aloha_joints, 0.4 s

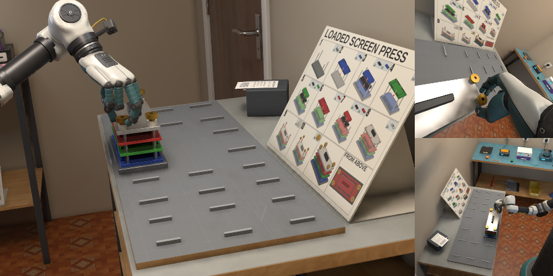R joints 22 18 93 -19 -103 66, 469 -436 992, 0 0 -100, 22 -98 0, 32, tips 15 24 124, 24 70 125, 6 71 125, -10 40 64, -22 39 58. Torso joints 442. Base. Camera -191 -1424 1327, 64 70 -32, 73 -68 -7
[0.390, 0.306, 1.617, -0.337, -1.795, 1.148, 0.33, 0.015, 0.024, 0.124, 0.024, 0.070, 0.125, 0.006, 0.071, 0.125, -0.010, 0.040, 0.064, -0.022, 0.039, 0.058, 0.442, 0.000, 0.000, 0.000]

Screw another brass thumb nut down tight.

[0.196, 0.532, 1.850, 0.116, -1.538, 0.738, 0.33, 0.015, 0.024, 0.124, 0.025, 0.071, 0.125, 0.006, 0.071, 0.125, -0.010, 0.040, 0.066, -0.022, 0.039, 0.059, 0.442, 0.000, 0.000, 0.000]
